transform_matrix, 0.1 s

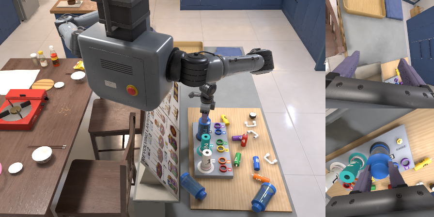R 361 -211 191, 0 0 -100, 99 16 0, 40. L 614 247 458, 55 -33 -76, 5 -90 43, 94. Base. Camera -820 -551 1304, 68 34 -65, 43 -90 -2
right matrix: -0.158 0.987 -0.003 0.361 0.987 0.158 0.001 -0.211 0.002 -0.003 -1.000 0.191; gripper: 0.040
left matrix: 0.831 0.053 0.554 0.614 0.280 -0.900 -0.334 0.247 0.481 0.433 -0.763 0.458; gripper: 0.094
base: 0.000 0.000 0.000

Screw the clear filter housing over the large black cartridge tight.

right matrix: 0.306 0.952 -0.003 0.362 0.952 -0.306 0.002 -0.210 0.002 -0.003 -1.000 0.191; gripper: 0.035
left matrix: 0.831 0.053 0.554 0.615 0.280 -0.900 -0.334 0.247 0.481 0.433 -0.762 0.459
